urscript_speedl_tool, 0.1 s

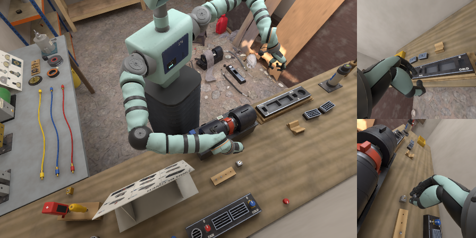R 188 810 332, -4 99 11, 100 4 8, 1, tips 12 33 104, 20 47 105, 5 46 105. L 485 752 784, -1 100 0, -86 0 51, 9, tips 14 -24 91, 15 -55 91, 5 -37 62. Base. Camera 992, -7 84 54, 100 8 0

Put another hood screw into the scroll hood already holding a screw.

speedl(in_tool([-0.107, 0.028, 0.177, 0.03, 0.05, 1.14]), a=5) # right
rq_move(253) # right
set_thumb([0.000, 0.000, 0.000]) # right
set_index([0.000, 0.000, 0.000]) # right
set_middle([0.000, 0.000, 0.000]) # right
speedl(in_tool([0.000, 0.000, 0.000, 0.00, 0.00, 0.00]), a=5) # left
rq_move(226) # left
set_thumb([0.000, 0.000, 0.000]) # left
set_index([0.000, 0.000, 0.000]) # left
set_middle([0.000, 0.000, 0.000]) # left
set_base([0.000, 0.000, 0.00])
